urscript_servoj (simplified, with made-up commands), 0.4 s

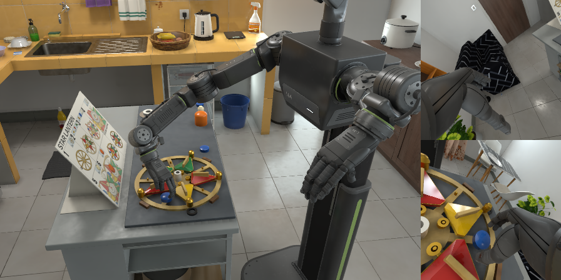R joints 63 20 -80 47 109 -74 -98, 548 -106 58, 1 -1 -100, -40 92 -1, 56, tips 13 5 104, 19 73 106, 5 74 105, -8 34 51, -18 33 45. L joints 56 119 -39 124 105 -61 16, 358 432 426, 0 0 -100, -100 0 0, 81, tips 13 10 103, 18 -89 104, 3 -90 105, -11 -90 102, -24 -88 86. Torso joints 853. Base. Camera 740 825 830, -31 -80 -52, -93 36 0
right: servoj([1.0944, 0.3557, -1.3948, 0.8152, 1.9045, -1.2911, -1.7145])
right: rq_move(78)
right: set_thumb([0.013, 0.005, 0.104])
right: set_index([0.019, 0.073, 0.106])
right: set_middle([0.005, 0.074, 0.105])
right: set_ring([-0.008, 0.034, 0.051])
right: set_little([-0.018, 0.033, 0.045])
left: servoj([0.9760, 2.0764, -0.6811, 2.1714, 1.8307, -1.0684, 0.2812])
left: rq_move(0)
left: set_thumb([0.013, 0.010, 0.103])
left: set_index([0.018, -0.089, 0.104])
left: set_middle([0.003, -0.090, 0.105])
left: set_ring([-0.011, -0.090, 0.102])
left: set_little([-0.024, -0.088, 0.086])
set_torso([0.853])
set_base([0.000, 0.000, 0.0000])

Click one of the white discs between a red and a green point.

right: servoj([1.0889, 0.7178, -1.3637, 1.1138, 1.9601, -1.1347, -1.4311])
right: rq_move(86)
right: set_thumb([0.013, 0.006, 0.104])
right: set_index([0.020, 0.072, 0.106])
right: set_middle([0.005, 0.073, 0.105])
right: set_ring([-0.008, 0.034, 0.054])
right: set_little([-0.018, 0.032, 0.049])
left: servoj([0.9757, 2.0761, -0.6790, 2.1702, 1.8317, -1.0706, 0.2808])
set_torso([0.852])
set_base([0.000, 0.000, -0.0002])
